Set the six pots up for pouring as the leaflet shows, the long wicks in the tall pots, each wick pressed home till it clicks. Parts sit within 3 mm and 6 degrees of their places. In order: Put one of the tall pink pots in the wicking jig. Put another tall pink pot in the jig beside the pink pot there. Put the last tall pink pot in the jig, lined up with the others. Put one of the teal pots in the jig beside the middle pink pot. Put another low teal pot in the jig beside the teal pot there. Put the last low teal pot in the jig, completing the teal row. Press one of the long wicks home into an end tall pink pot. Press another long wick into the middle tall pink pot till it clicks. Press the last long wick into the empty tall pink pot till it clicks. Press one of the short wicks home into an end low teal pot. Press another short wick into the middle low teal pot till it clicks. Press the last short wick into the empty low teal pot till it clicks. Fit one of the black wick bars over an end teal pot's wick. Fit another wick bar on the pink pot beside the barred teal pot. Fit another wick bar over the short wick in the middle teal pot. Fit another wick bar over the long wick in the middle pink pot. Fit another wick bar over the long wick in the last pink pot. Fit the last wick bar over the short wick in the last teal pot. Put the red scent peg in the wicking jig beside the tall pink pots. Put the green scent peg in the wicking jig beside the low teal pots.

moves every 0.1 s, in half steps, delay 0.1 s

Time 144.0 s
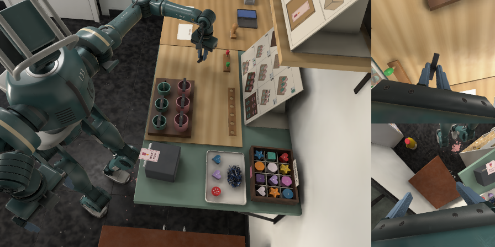C558 R426682298500600500548500588110e352644300 L529742494501600500416501554016e460696525

L429474426499476503500
L426476425499476503500
L429476426498476501500
L428478424498476501500
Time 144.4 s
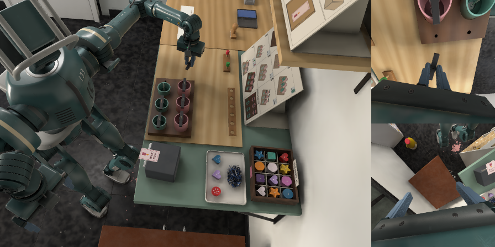C558 R426683298500600500548500588110e352644300 L511736476501600500407501536016e457697526

L427480422499476503500
L428482424499476503500
L431484425499476503500
L437490434500478500500
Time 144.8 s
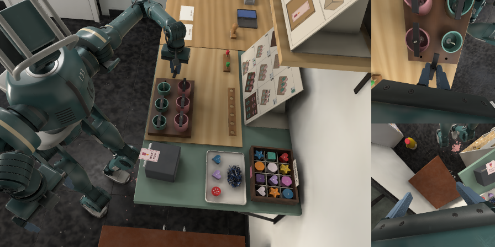C558 R426683298500600500548500588110e352644300 L496732459501600500402501519016e460696524

L448496444500482500500
L466504460499488503500
L480508478499494503500
L490506491
